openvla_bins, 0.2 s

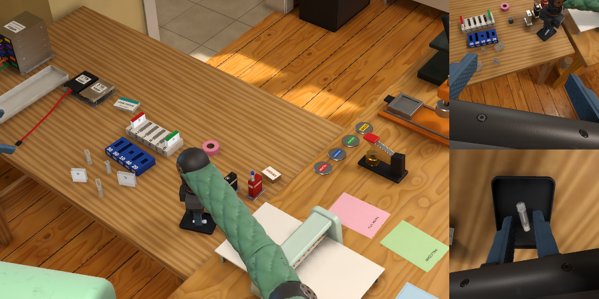R -72 190 2101, 5 73 68, -8 68 -73, 23. L -518 -43 1754, 70 18 69, 39 72 -58, 110. Camera 1571, -5 -73 -68

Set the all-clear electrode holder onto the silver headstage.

129 130 131 128 128 128 54 128 128 128 128 128 128 255
